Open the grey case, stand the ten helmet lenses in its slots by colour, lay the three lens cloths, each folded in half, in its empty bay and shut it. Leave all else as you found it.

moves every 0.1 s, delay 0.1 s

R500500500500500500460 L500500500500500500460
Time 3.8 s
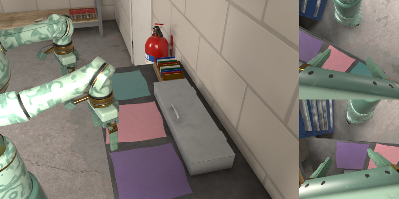C536 R473660413500600500448500585110e409611381 L431658487500600501448499585110e359610478

R501499504500496499460 L502499504502504500460
R504497512499489497460 L505498509505510499460
R505496517499485496479 L507497513507514498480
R506496518499484496500 L508497514508515498500
R506497518499484496500 L508497514508516498500
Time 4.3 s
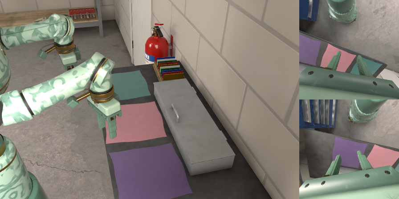C536 R475659419505600499432504573050e413611381 L434657492503599510464492593049e360610484

R506496518499485496500 L508497513507516498500
R505496518499485496500 L509497514507515498500
R505496518500484496500 L509497514508515498500
R506496518500484496500 L509497513508515498500
R506497518499484496500 L509496513507515498500
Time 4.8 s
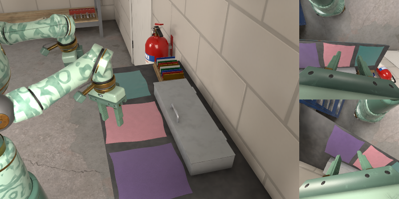C536 R478657429512599500414511551050e419610381 L438656499511597522491478597049e361608494

R506496519499484496500 L508497513507515498500
R505496519499484497500 L509496513507515498500
R505496518499485496500 L509496513507516498500
R505496518500485496500 L509496513508516498500e499492523
R505496518500484496500 L508497513508515498500
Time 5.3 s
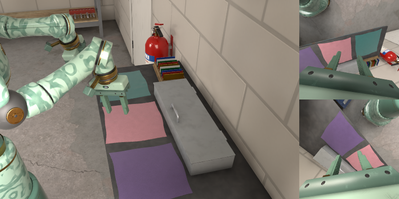C536 R481655439519598503404518523050e426609383 L443654506522593531519465592049e361605504

R506496519499484496500 L509497513507515498500
R506496519499484496500 L509497512507515498500
R506495519499484496500 L509496512507515498500
R505496519499484496500 L509496512507515498500
R505496519500484497500 L509496512508515498500
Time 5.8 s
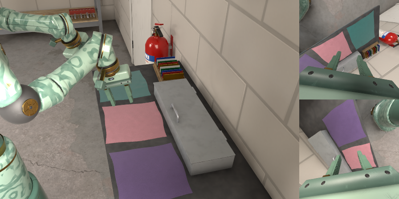C536 R484653450525597507403525493050e433606385 L448652513534587535542452577049e361601514

R505496518500485497500 L509496512508515497500
R505496518499485496500 L509496512507516498500
R505496519499484496500 L509496512507516498500
R505495519499484496500 L509496512507515498500
R505495519500484496500 L510496511507515498500
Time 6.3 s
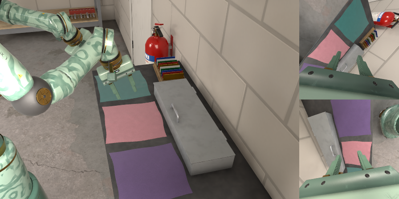C536 R487652460528595513412531465050e440603389 L454650519548580535559441555049e360595522

R505496519500484496500 L509496511508515498500
R503497514500488497500 L506497508506511498500
L503498504502505499500
hold
L499499499500500500500
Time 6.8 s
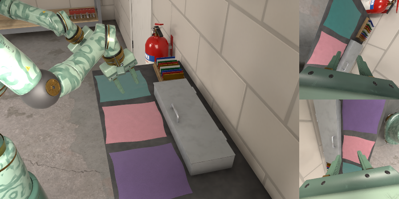C536 R488650466529594518420534451050e443601391 L457649523555577533565436540049e359592527

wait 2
L500500500
R500499500
Re502502500 Le501501503
Re502506501 Le501503504
Re501509501 L500499500e500506504
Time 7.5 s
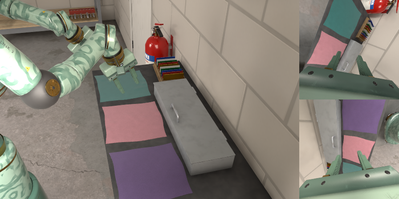C536 R488650466529594518420534451050e444602390 L456649523555577534565436540049e360593527

Re501510501 Le499508503
Re501512502 Le499510503
Re501514502 Le499511504
R499499500e501515503 Le500513505
Re501517504 Le500514505
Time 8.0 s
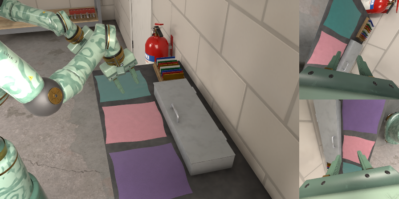C536 R488650466529594518420534451050e444609391 L457649523555577533565436540049e359599529

Re500518505 Le500515504
Re500518505 Le500516504
Re501518506 Le501516504
Re501519507 Le502516505
Re500519508 L500499500e502516505
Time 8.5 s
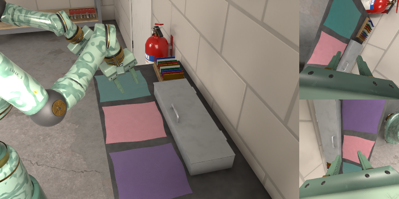C536 R488650466529594518420535451050e444619393 L456649523555577534565436540049e360607532

R499499500e500518508 Le502516504
Re500517509 Le503516504
Re500518510 Le503516504
Re500518511 Le504517504
Re499518512 Le504517504
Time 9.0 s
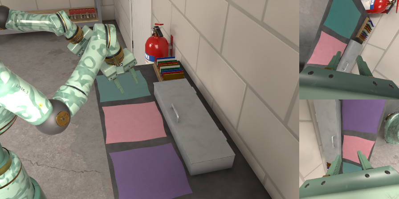C536 R488650466530594518420535451050e444629398 L456649523555577534565436540049e361616534

Re498518513 Le505516504
R499500500500500501500e498517514 Le505516504
Re497517515 Le505516503
Re496516516 Le505516503
Re496513513 L500500499e505513503
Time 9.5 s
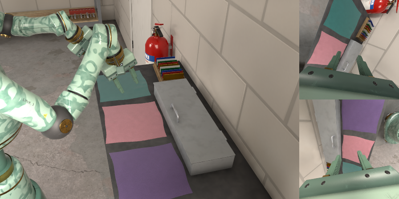C536 R488650466529594519420534451050e442639405 L456649523555577534565436540049e364624536

R499500500e497510511 Le504509502
Re497507509 Le503507502
R499501500
Re498503504 Le501504500
hold
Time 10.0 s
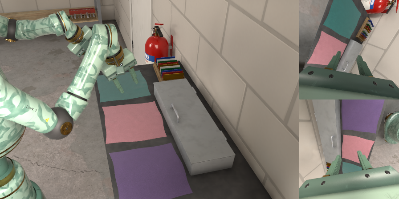C536 R488650466529594518420534451050e441642409 L457649523555576534565436540049e366628537

hold
hold
hold
hold
R500503500e500503501 L500503500e499503501
R500509500e500509501 L500510500e500510501
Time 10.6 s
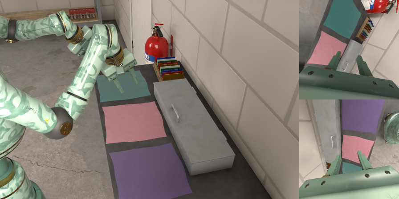C536 R488651466529594518420534451050e441643409 L457649522555577534565436540049e366628537

R500516500e500517502 L500517500e500518500
R500523500499500500500e501522499 L500523500e500523500
R500528500e503524496 L500527500e499525500
R500525499e501524498 L499524500e499524501
R500522499e500523501 L499522500e500523501
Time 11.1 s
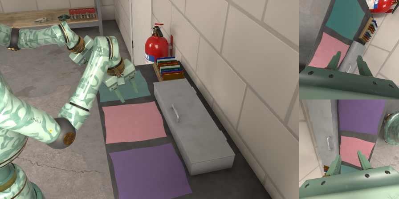C536 R489663466529594517420534451050e441654408 L457662523555577534565436540049e365640537

R499521500e500523502 L500521500e501522501
R499521500e499523502 L500521499e501523501
R500520500e498522503 L500519499e502523501
R500519500e499522503 L500519500e501522501
R500518500e498522504 L500518500e502522501
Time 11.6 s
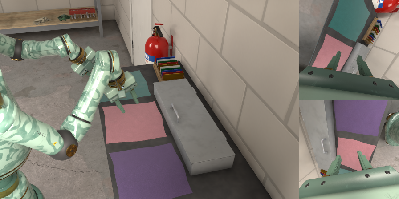C536 R488675466529594518420534451050e441666410 L457673523555577534565436540049e366652537

R499513500e495521509 L500514500e503521502
R499506500e495513509 Le503513502
Re497504504
L499499499
hold
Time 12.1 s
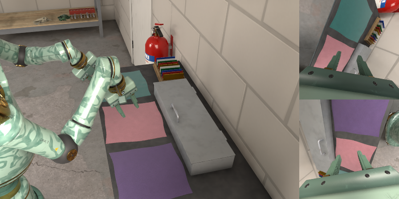C536 R488678466529594518420534451050e439672413 L457676523555576534565436540049e367658538

hold
hold
B501501499
B504503497
B508505494
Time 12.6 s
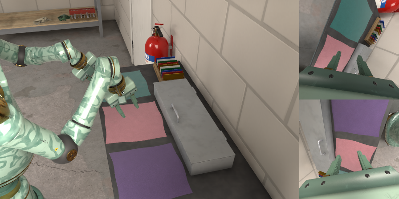C536 R489678466529594517420534451050e439672413 L457677523555576534565436540049e368658538

B511507492
B514509489
B517512487
B520514485
R500500500 L500500501 B522515483
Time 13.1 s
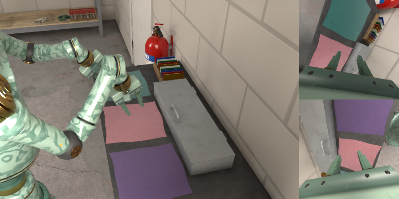C536 R495678470530594516418534455050e443672419 L465677528556577531567436537049e377658547

B524516481
B526517480
B528518479
B529519477
B530520477
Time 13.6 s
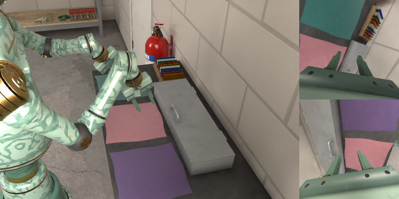C536 R506678476531594514414534461050e450672429 L481677536559577527570436532049e394658562

B530520477
B530520477
B530520477
B529519478
B528518478
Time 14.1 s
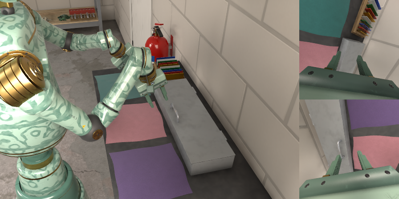C536 R518678481532594511411534469050e459672439 L499677543561577522572436526049e414658577

B526517480
B524516481
B522515483
B520514485
B517512487
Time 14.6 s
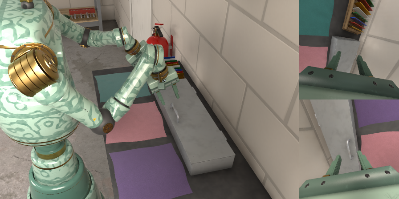C536 R529678485533594509409534475050e466672447 L513677548562577517574436521049e432658587

B514509489
B510507492
B507505495
B504502497
hold
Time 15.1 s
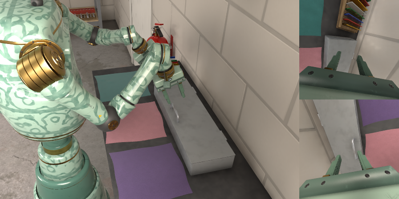C536 R533678486533594508409534477050e470672450 L519677550562577516574436519049e439658591

hold
hold
hold
hold
hold
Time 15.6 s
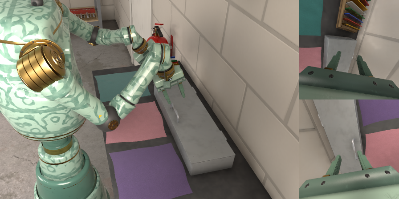C536 R533678486533594508409534477050e470672450 L519677550562577516574436519049e439658591

hold
R498507503500500501490 L504492495500500500490
R498514506499500503500 L509485490
R498518506499500504500 L512482487
R498517507500500504500 L512483487
R497517507499500503500 L511482487
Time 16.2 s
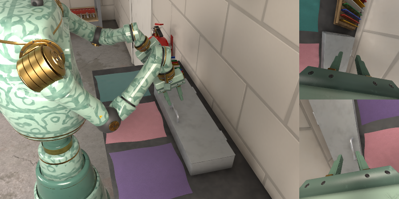C536 R532684488529596507407530477040e471672447 L523671545562577515574436519039e446657586

R497516507499500503496 L510483488
R499515504 L506490492
R502513502
R503512501
R503512501
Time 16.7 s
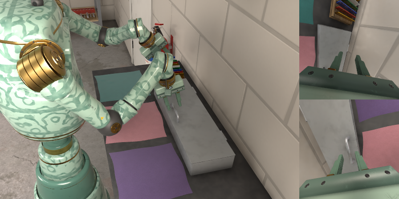C536 R532692491525597506406526477036e472672444 L527666541562577516574436519039e451655583

R503513500
R503512500 L500499500
R502507500
hold
hold
